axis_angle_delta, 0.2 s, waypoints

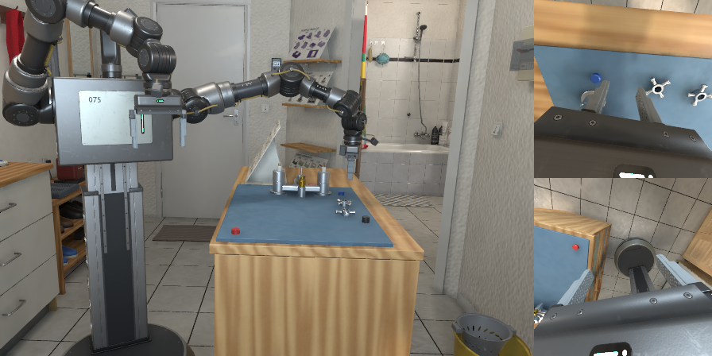R 452 61 1144, 0 0 -100, 0 -100 0, 110. L 266 825 968, 0 -1 -100, 80 -59 0, 48. Base. Camera 1547 -173 1292, -87 44 -21, 44 90 3

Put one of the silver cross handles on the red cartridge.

right position: 0.1 0.0 0.0; rotation: 0.35 0.94 -0.04 0.1
left position: 4.1 -3.0 -1.2; rotation: -0.09 -0.02 1.00 0.8
base: 0.0 0.0 0.0
